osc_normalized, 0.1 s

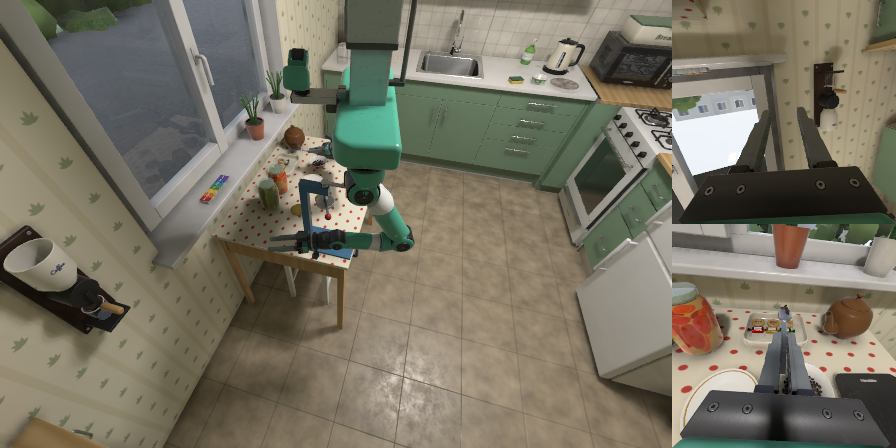R 289 -567 156, 90 -26 -34, -27 -96 1, 8. L 318 228 285, 99 8 -10, -8 100 0, 38. Base. Camera 26 899 1174, 5 -66 -75, -100 -8 0

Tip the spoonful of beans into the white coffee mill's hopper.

[0.141, 0.069, 0.138, 0.001, 0.003, 0.089, 1.00, 0.000, 0.000, 0.000, 0.000, 0.000, 0.000, 0.06, 0.000, 0.000, 0.000]
